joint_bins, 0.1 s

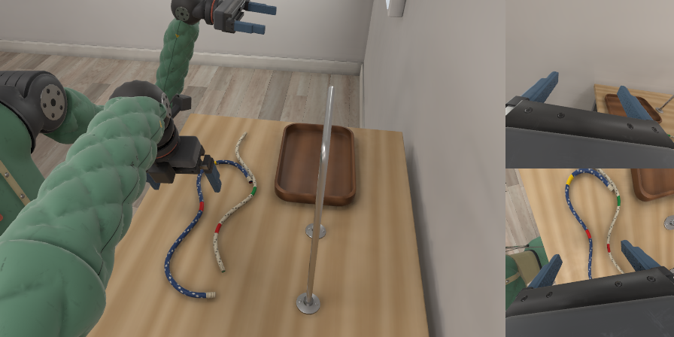R joints 116 27 -95 132 101 -63 -165, 475 105 956, 10 32 -94, 99 0 11, 110. L joints 5 44 50 136 -116 72 5, 542 596 1078, 99 -8 -8, -8 -100 -2, 110. Torso joints 459. Camera 720 -432 1476, -16 75 -65, 98 19 -2

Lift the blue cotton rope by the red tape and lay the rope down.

129 130 129 128 131 127 127 255 128 128 128 128 128 128 128 255 129
